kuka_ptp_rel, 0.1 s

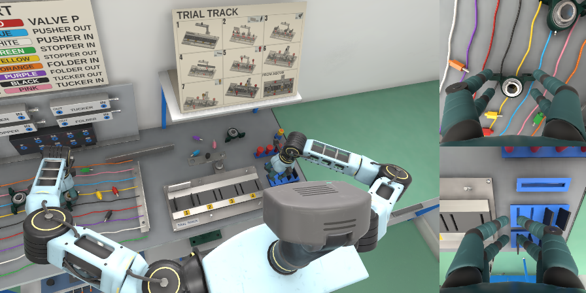R joints 46 68 -66 117 -112 82 -42, 393 -275 73, 0 0 -100, 1 -100 0, 11, tips 19 -14 131, 19 14 131, -19 14 131, -19 -14 131. L joints 87 55 -117 62 -88 68 31, 506 495 55, -8 19 -98, 93 37 0, 64, tips 19 40 131, 19 -40 131, -19 -40 131, -19 40 131. Torso joints 792. Base. Camera -3 254 1107, 46 -29 -84, -30 -94 15

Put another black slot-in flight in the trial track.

R: PTP_REL {A1 -0.52, A2 1.55, A3 0.29, A4 -1.44, A5 1.16, A6 -1.30, A7 -2.25}
R: GRIP(11.2)
L: GRIP(63.8)
